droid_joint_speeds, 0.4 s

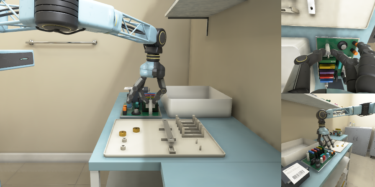R joints 29 88 82 92 95 -83 56, 753 184 82, -5 0 -100, -99 -11 5, 10, tips 0 -18 175, 30 98 175, 0 15 178, -30 99 175. Torso joints 589. Camera 830 -856 321, -12 97 -20, 99 12 0

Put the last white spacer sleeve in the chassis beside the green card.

[0.00, 0.00, 0.00, 0.00, 0.00, 0.00, 0.01, 0.91, 0.000, -0.024, 0.007, 0.000, 0.000, 0.000, 0.000, 0.034, 0.010, 0.000, 0.000, 0.000, 0.000]
